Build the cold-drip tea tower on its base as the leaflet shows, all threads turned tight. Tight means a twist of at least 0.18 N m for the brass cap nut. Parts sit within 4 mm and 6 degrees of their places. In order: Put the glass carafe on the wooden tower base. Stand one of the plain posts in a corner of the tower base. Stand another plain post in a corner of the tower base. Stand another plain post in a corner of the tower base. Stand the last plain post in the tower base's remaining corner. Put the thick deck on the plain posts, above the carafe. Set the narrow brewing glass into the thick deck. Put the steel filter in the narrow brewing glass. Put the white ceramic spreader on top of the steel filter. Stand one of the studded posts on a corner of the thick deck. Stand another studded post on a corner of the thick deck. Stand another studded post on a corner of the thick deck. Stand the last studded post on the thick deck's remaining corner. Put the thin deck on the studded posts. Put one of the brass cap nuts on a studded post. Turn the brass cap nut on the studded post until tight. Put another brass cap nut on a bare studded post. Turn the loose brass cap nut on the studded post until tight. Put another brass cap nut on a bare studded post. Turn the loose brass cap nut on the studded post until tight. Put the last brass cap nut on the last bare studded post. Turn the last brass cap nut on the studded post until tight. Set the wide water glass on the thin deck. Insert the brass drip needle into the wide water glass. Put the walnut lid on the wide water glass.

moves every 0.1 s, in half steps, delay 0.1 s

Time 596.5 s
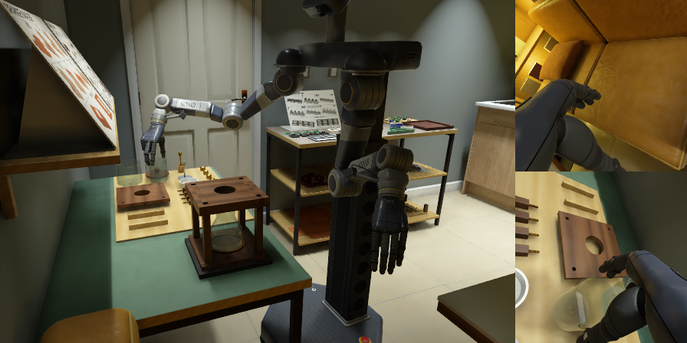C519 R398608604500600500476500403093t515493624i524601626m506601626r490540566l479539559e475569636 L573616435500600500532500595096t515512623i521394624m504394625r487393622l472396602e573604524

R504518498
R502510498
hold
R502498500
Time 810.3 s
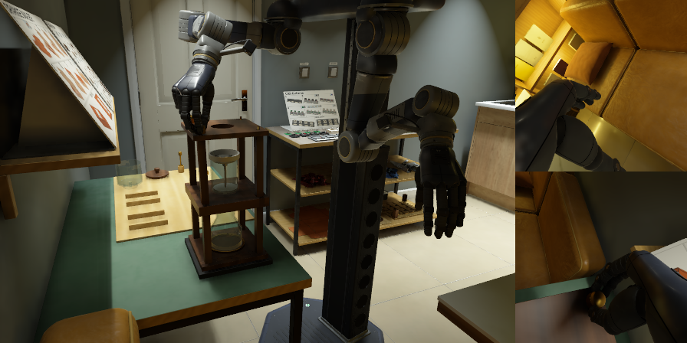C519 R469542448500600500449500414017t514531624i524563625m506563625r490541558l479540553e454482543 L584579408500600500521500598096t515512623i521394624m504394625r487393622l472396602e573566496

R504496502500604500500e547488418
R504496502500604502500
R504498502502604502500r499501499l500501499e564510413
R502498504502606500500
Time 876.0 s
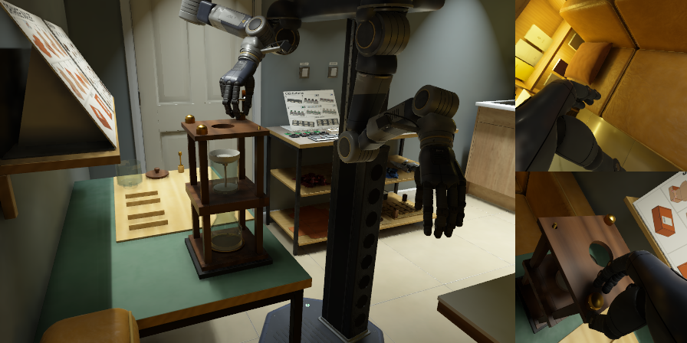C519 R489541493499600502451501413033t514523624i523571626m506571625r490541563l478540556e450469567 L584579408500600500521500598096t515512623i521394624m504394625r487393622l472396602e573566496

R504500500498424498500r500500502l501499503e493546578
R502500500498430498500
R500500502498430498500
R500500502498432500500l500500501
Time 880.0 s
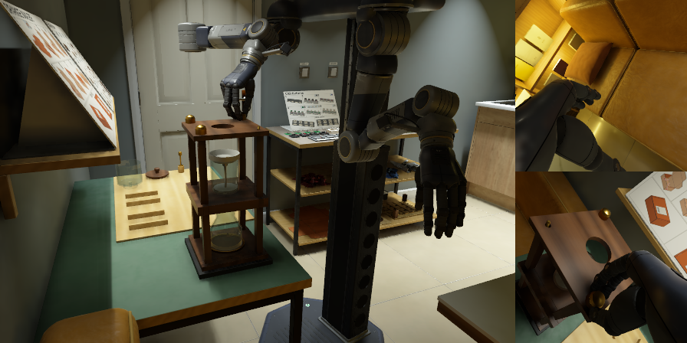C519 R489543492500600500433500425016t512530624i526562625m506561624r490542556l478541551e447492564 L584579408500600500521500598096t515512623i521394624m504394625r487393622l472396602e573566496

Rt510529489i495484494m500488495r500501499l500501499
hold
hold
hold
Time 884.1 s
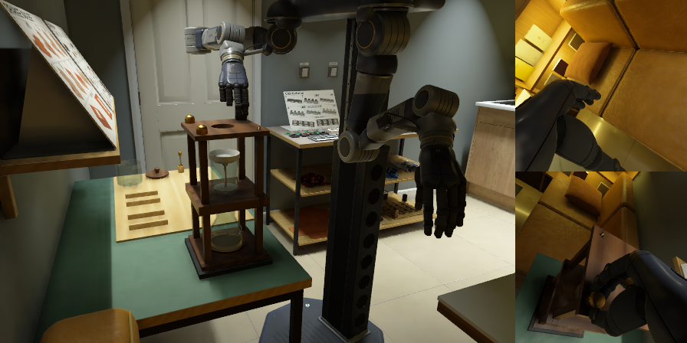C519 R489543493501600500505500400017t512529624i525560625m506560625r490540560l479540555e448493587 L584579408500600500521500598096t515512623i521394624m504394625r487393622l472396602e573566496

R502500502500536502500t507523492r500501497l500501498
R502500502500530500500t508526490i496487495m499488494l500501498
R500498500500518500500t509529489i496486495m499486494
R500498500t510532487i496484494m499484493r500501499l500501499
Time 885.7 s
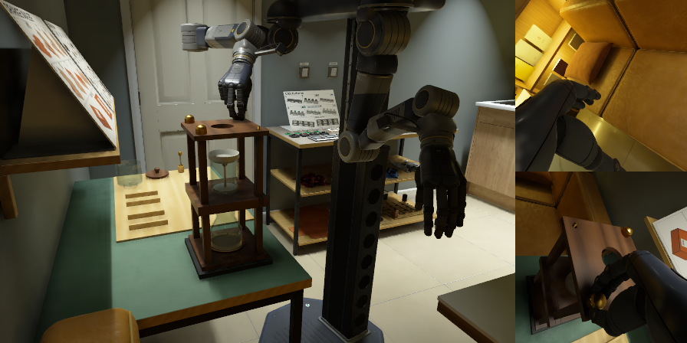C519 R489543493500600500467500406016t512529624i524560625m505560625r490543556l478542551e447491578 L584579408500600500521500598096t515512623i521394624m504394625r487393622l472396602e573566496

R502500502500508500500
R502498502500514500500
R502500502500516500500
R502500500500516500500
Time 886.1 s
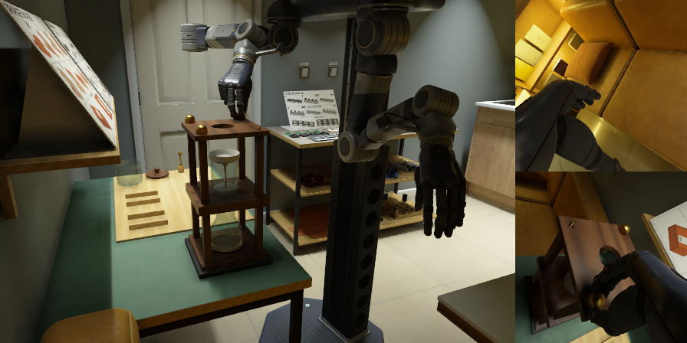C519 R489543493500600500462500408016t514529624i526559625m508561625r490543556l478542551e447491577 L584579408500600500521500598096t515512623i521394624m504394625r487393622l472396602e573566496

R502498500500512500500
hold
R502500502t511533486m498484492
hold
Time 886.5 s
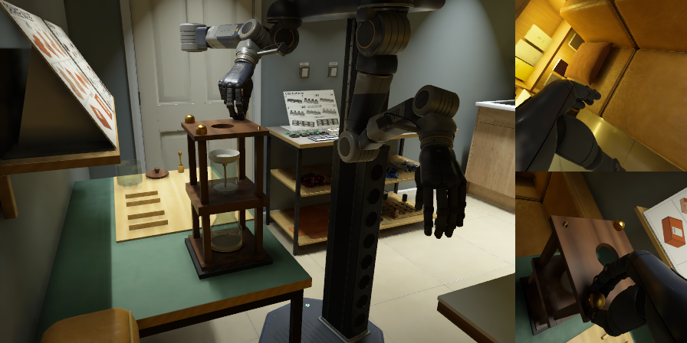C519 R489543492500600500455500411016t513529624i526559625m508561625r490543556l478542551e447491574 L584579408500600500521500598096t515512623i521394624m504394625r487393622l472396602e573566496

Rt509525491i496487495m498488494
Rt503509498i498496498m499496498
Rt500499500i500501500m500501500
Rt500498500i500502500m501502500
Rt501497500i500503500m501503500
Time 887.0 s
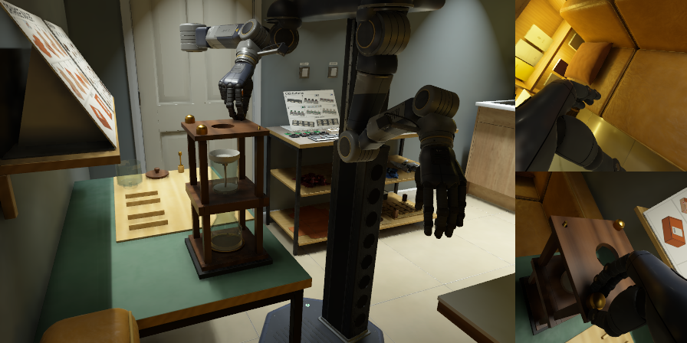C519 R489543493500600500455500411019t512527624i526561625m507562626r490543556l478542551e446491574 L584579408500600500521500598096t515512623i521394624m504394625r487393622l472396602e573566496

Rt501497500i500504500m500504500
Rt502493500i499510500m499509500r500498503l500498504
Rm499507500r500499503l500499503
Rt501498500i498505500m499504500r500498506l501498505
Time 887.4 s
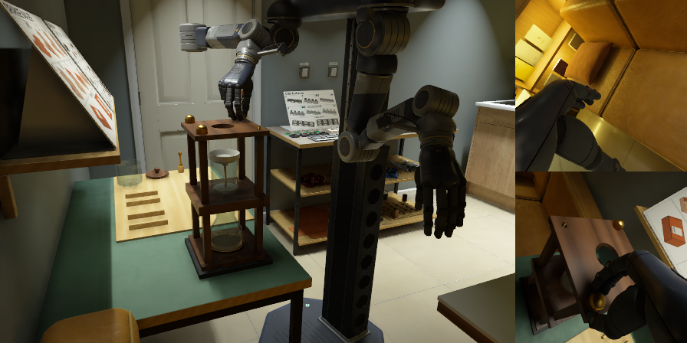C519 R489543493500600500454500411032t514522624i525568625m507569625r490542558l478540553e447491574 L584579408500600500521500598096t515512623i521394624m504394625r487393622l472396602e573566496

Rt501501500r500499503l501500503
Rt500502500i499500500l500500503
Rr500500502l500500502
Rt500501500
Rr500500502l501500502
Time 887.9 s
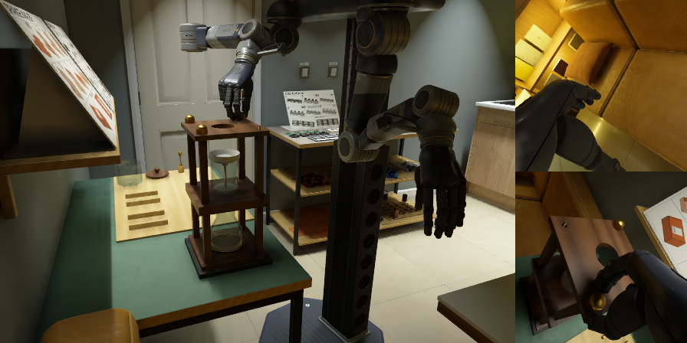C519 R489543493500600500454500411034t515522624i524571625m507571625r490541563l478540558e447491574 L584579408500600500521500598096t515512623i521394624m504394625r487393622l472396602e573566496

Rr500500502
R502496502t500497500i500503500m500503500r500500502l501500501
R500478502l500499501e502478502
R493462505500502500500r500499501e501472510
R472464518500514500500e501478530
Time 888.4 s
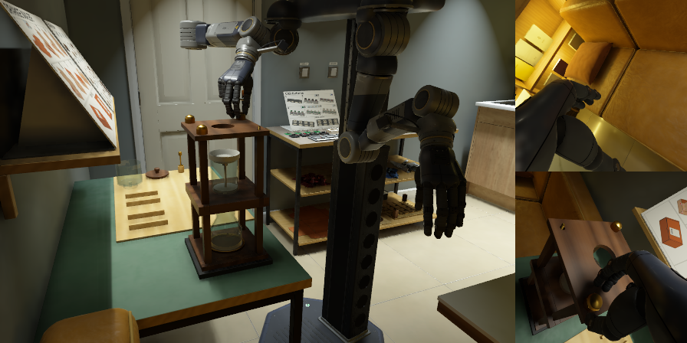C519 R489540493500600500454500411039t515520624i524574625m507574625r490541565l479539560e447489574 L584579408500600500521500598096t515512623i521394624m504394625r487393622l472396602e573566496

R449476532500526500500
R436492543502534500500
R431502548500536500500
R437512551500536500500
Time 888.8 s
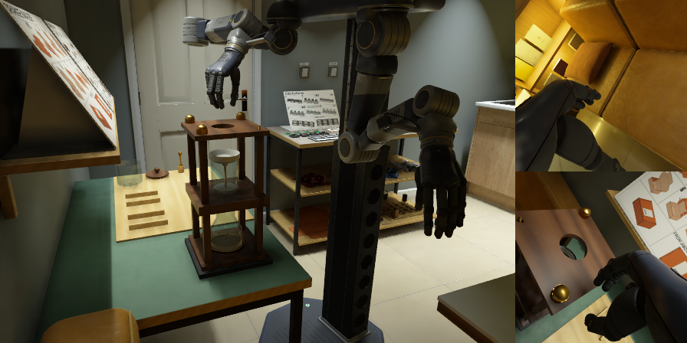C519 R477536500500600500437500422040t515519624i524574625m507574625r490540566l478539560e447486583 L584579408500600500521500598096t515512623i521394624m504394625r487393622l472396602e573566496

R443518553500536500500e515504554
R449528556500538502500e513506555
R453534560502536502500e515516554
R458540565502536500500e517520554
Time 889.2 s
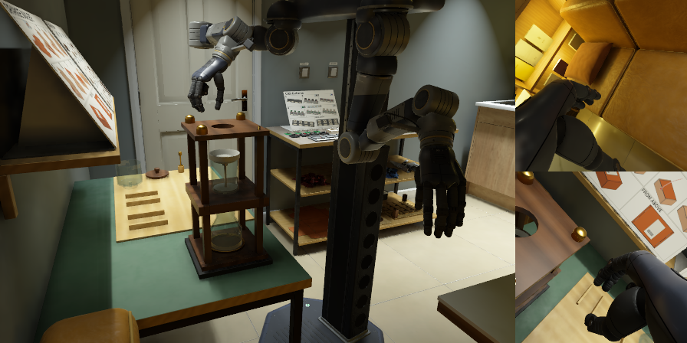C519 R464541512500600500418500443040t515519624i524574625m507574625r490540566l478539560e450489597 L584579408500600500521500598096t515512623i521394624m504394625r487393622l472396602e573566496

R464544569500538500500e521518554
R468544571500538502500
R471542574500536500500
R475542576500536500500
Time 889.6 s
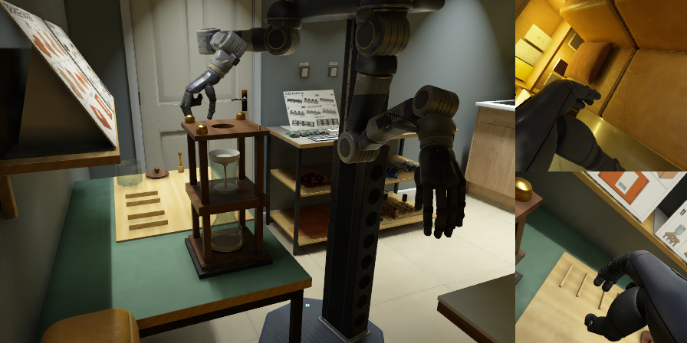C519 R456551527500600500405500469040t515519624i524574625m507574625r490540566l478539560e456493609 L584579408500600500521500598096t515512623i521394624m504394625r487393622l472396602e573566496

R479544578502536500500e537520556
R481544581502536500500e540512550
R483544583502536502500e544512550
R484544585500536502500e552514551
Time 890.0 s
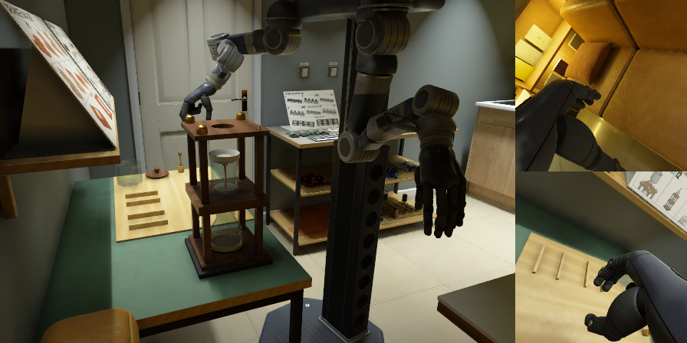C519 R451561545500600500400500496040t515519624i524574625m507574625r490540566l478539560e465498622 L584579408500600500521500598096t515512623i521394624m504394625r487393622l472396602e573566496

R486542585500538500500e554514549
R490542587500538500500e556514543
R490542587502536500500e555512539
R490544587502536500500e555512535
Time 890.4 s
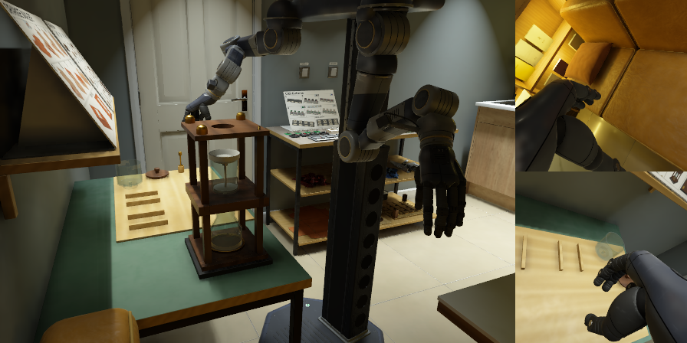C519 R447572566500600500404500528040t515519624i524574625m507574625r490540566l478539560e480502635 L584579408500600500521500598096t515512623i521394624m504394625r487393622l472396602e573566496

R490544587500536500500e557512531
R490542587500536500500e554510527
R490542587500536500500e548510520
R490544587502536500500e543514516
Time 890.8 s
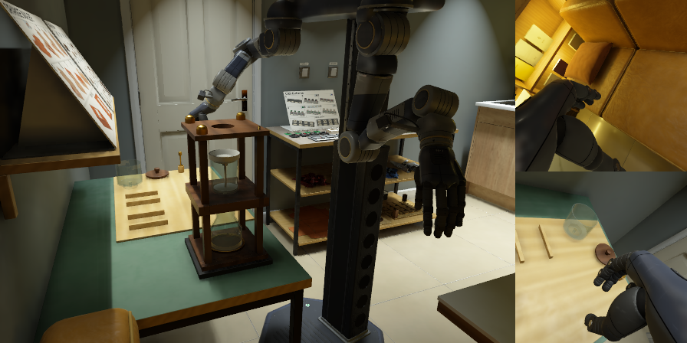C519 R445581583500600500413500550040t515519624i524574625m507574625r490540566l478539560e490503640 L584579408500600500521500598096t515512623i521394624m504394625r487393622l472396602e573566496

R490542587502538500500e539514513
R490542587500538500500e531510509
R490544587500536500500e513492507
R490544587500536502500e504492502
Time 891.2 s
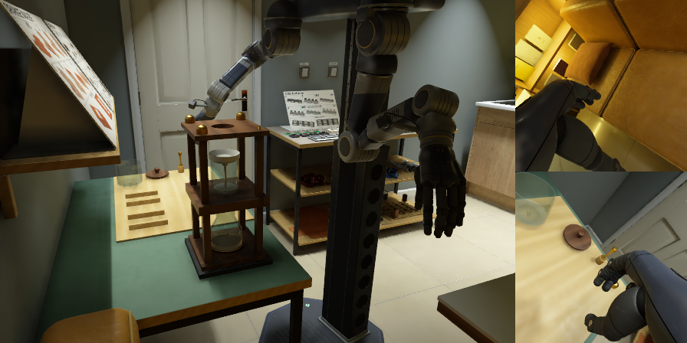C519 R442591603501600499431501573040t515519624i524574625m507574625r490540566l478539560e499506643 L584579408500600500521500598096t515512623i521394624m504394625r487393622l472396602e573566496

R490542585502536502500e510506503
R490542585502536500500
R490542587500538500500
R490542587500536500500
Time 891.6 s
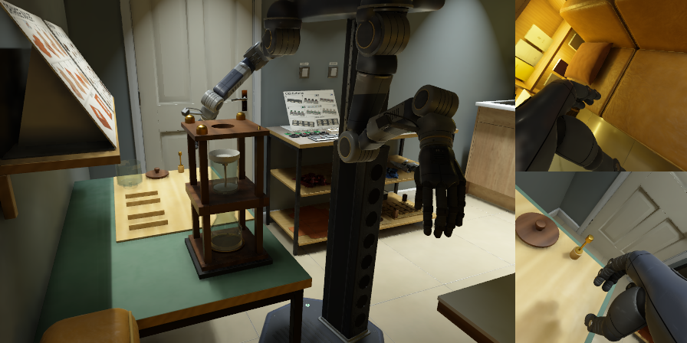C519 R440601622500600500454500589040t515519624i524574625m507574625r490540566l478539560e501507643 L584579408500600500521500598096t515512623i521394624m504394625r487393622l472396602e573566496

R490542587500536500500e501524494
R490542587502536500500e493524491
R491542583502536500500e489530487
R492548570500532500500e485536483
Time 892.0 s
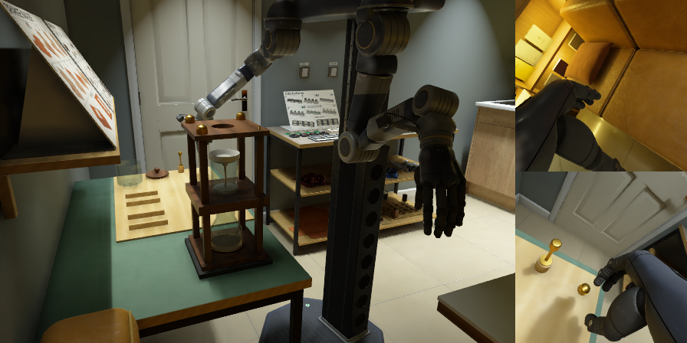C519 R437611642500600500480500598040t515519624i524574625m507574625r490540566l478539560e501513642 L584579408500600500521500598096t515512623i521394624m504394625r487393622l472396602e573566496

R495552558500524500500e482540478
R497548534502514502500e484534480
R501538514
R502520502
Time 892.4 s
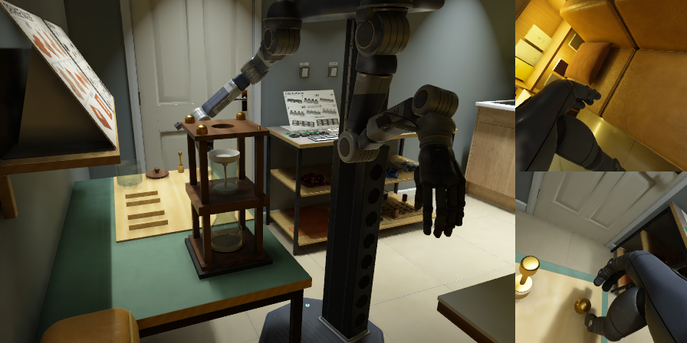C519 R436622653500600500496500600040t515519624i524574625m507574625r490540566l478539560e498521638 L584579408500600500521500598096t515512623i521394624m504394625r487393622l472396602e573566496

hold
hold
hold
hold
R502496498
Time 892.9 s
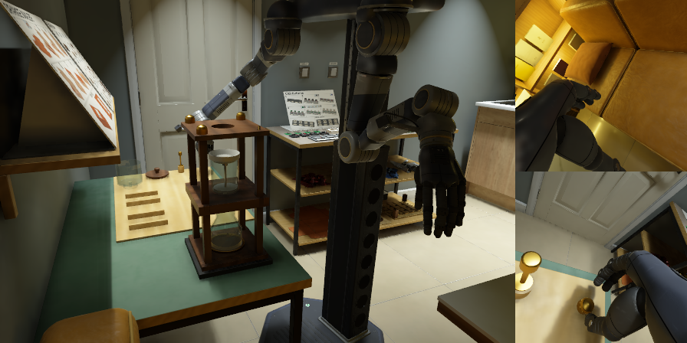C519 R436624653500600500496500600040t515519624i524574625m507574625r490540566l478539560e497523637 L584579408500600500521500598096t515512623i521394624m504394625r487393622l472396602e573566496

hold
hold
R502498498
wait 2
R504512498
R506524499500502500500
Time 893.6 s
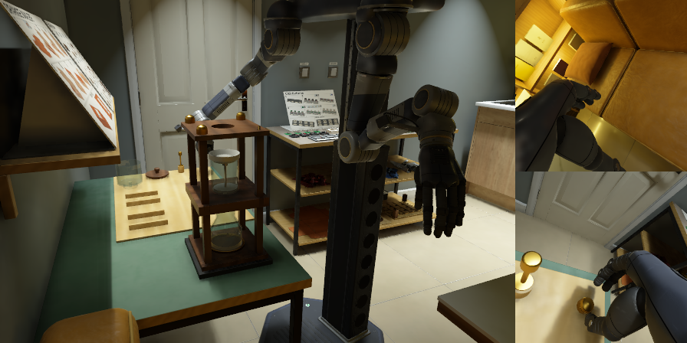C519 R436623652500600500496500600040t515519624i524574625m507574625r490540566l478539560e497523637 L584579408500600500521500598096t515512623i521394624m504394625r487393622l472396602e573566496

R506528499
R502524500500500500500
R502522500
R502520500
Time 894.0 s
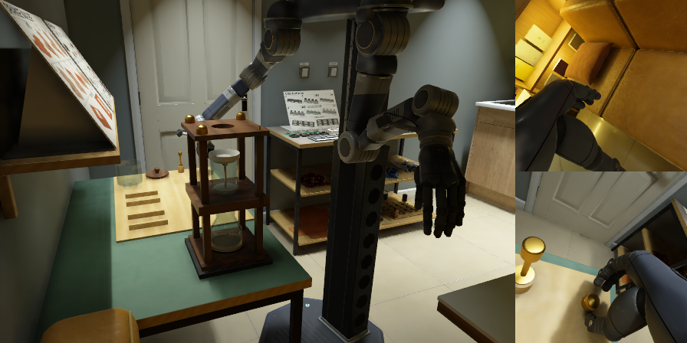C519 R436629652500600500496500600040t515519624i524574625m507574625r490540566l478539560e496527635 L584579408500600500521500598096t515512623i521394624m504394625r487393622l472396602e573566496

R502512498
R502502498
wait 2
Rt500506500i500495500m500495500
hold
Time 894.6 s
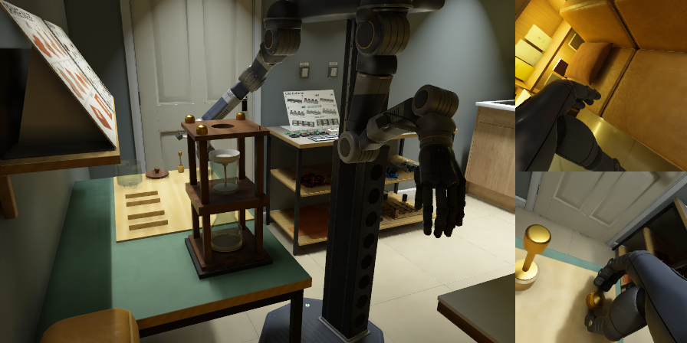C519 R436632652500600500496500600040t515519624i524574625m507574625r490540566l478539560e496529633 L584579408500600500521500598096t515512623i521394624m504394625r487393622l472396602e573566496

Ri500495500m500495500
Rt500504500i500495500m500495500
Rt500504500i500495500m500495500
Rt500504500i500495500m500494500
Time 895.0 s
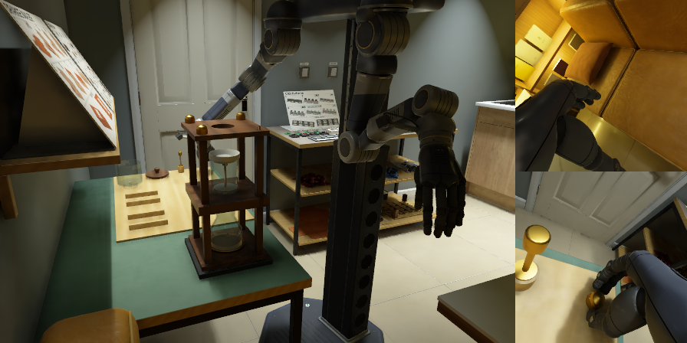C519 R436632652500600500496500600027t515525624i524568625m507568625r490540566l478539560e496529633 L584579408500600500521500598096t515512623i521394624m504394625r487393622l472396602e573566496

Rt500504500i500495500m500494500
Rt500499500i500495500m500494500
Rt501504499i499498499m500498499
Rt501511497i499497498m499497497r500501498l501501498
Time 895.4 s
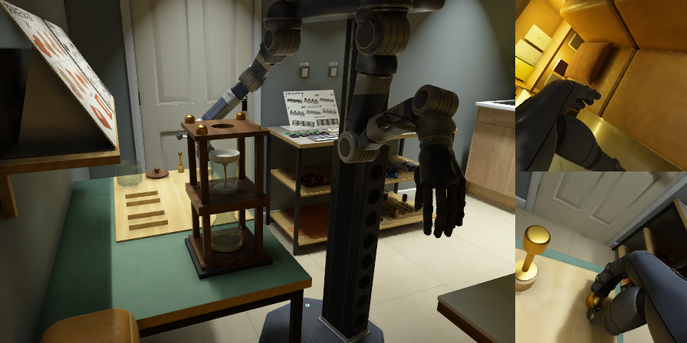C519 R436632652500600500496500600020t515527625i524563626m507562626r490540566l478539560e496529633 L584579408500600500521500598096t515512623i521394624m504394625r487393622l472396602e573566496

Rt502517495i499496498m499496497r500500497
Rt501515496r500500497l501500497
Ri499493498m500494498r500500497l501500497
Rr500500497
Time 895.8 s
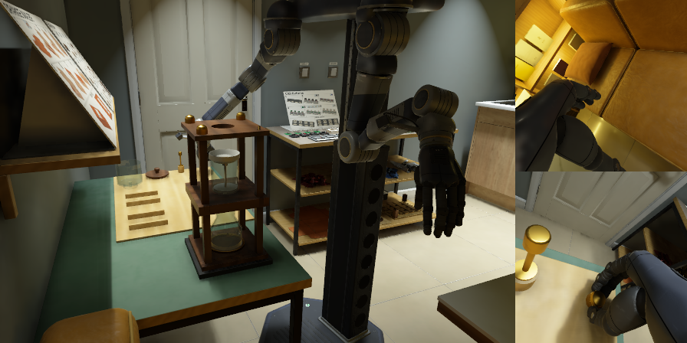C519 R436632652500600500496500600018t515530624i524563625m506563625r490540563l479539558e496529633 L584579408500600500521500598096t515512623i521394624m504394625r487393622l472396602e573566496

Rr500500497l500500498
Rr500500497l500500498
hold
R502488500r500501497l500501498e497488506
